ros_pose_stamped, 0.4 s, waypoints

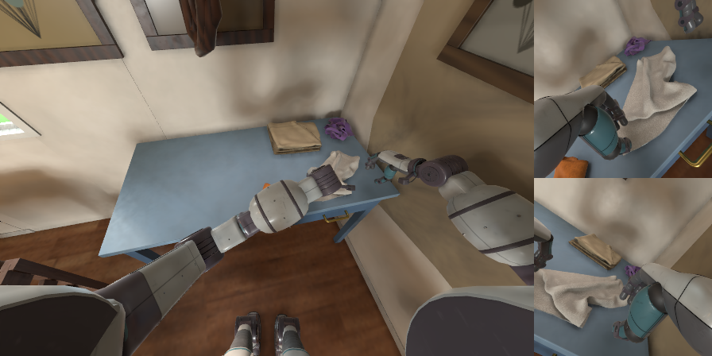R 594 -465 944, 19 5 -98, 96 21 20, 49, tips 21 23 153, 30 93 155, 5 93 154. L 558 -208 868, 0 0 -100, -100 3 0, 26, tips 21 -35 153, 30 -81 154, 6 -81 154. Base. Head 0 52. Camera 101 0 1542, 61 0 -79, 0 -100 0
right_pose: {position: {x: 0.5941, y: -0.4647, z: 0.9440}, orientation: {x: 0.625, y: 0.774, z: 0.080, w: 0.061}}
right_gripper: {position: 0.0488}
right_thumb: {thumb_x: 0.0210, thumb_y: 0.0233, thumb_z: 0.1531}
right_index: {index_x: 0.0299, index_y: 0.0925, index_z: 0.1546}
right_middle: {middle_x: 0.0055, middle_y: 0.0925, middle_z: 0.1544}
left_pose: {position: {x: 0.5585, y: -0.2083, z: 0.8680}, orientation: {x: 0.695, y: -0.719, z: 0.000, w: 0.001}}
left_gripper: {position: 0.0262}
left_thumb: {thumb_x: 0.0208, thumb_y: -0.0345, thumb_z: 0.1531}
left_index: {index_x: 0.0300, index_y: -0.0810, index_z: 0.1540}
left_middle: {middle_x: 0.0057, middle_y: -0.0813, middle_z: 0.1542}
base: {forward: 0.0000, left: 0.0000, turn_left: 0.000}
head: {pan: 0.001, tilt: 0.909}

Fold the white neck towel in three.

right_pose: {position: {x: 0.5940, y: -0.4647, z: 0.9435}, orientation: {x: 0.625, y: 0.774, z: 0.079, w: 0.061}}
right_gripper: {position: 0.0489}
right_thumb: {thumb_x: 0.0212, thumb_y: 0.0236, thumb_z: 0.1531}
right_index: {index_x: 0.0299, index_y: 0.0921, index_z: 0.1545}
right_middle: {middle_x: 0.0055, middle_y: 0.0926, middle_z: 0.1543}
left_pose: {position: {x: 0.5635, y: -0.1784, z: 0.8686}, orientation: {x: 0.731, y: -0.682, z: -0.004, w: -0.002}}
left_gripper: {position: 0.0395}
left_thumb: {thumb_x: 0.0214, thumb_y: -0.0277, thumb_z: 0.1532}
left_index: {index_x: 0.0300, index_y: -0.0873, index_z: 0.1540}
left_middle: {middle_x: 0.0057, middle_y: -0.0874, middle_z: 0.1542}
base: {forward: 0.0001, left: 0.0000, turn_left: 0.000}
head: {pan: 0.003, tilt: 0.909}
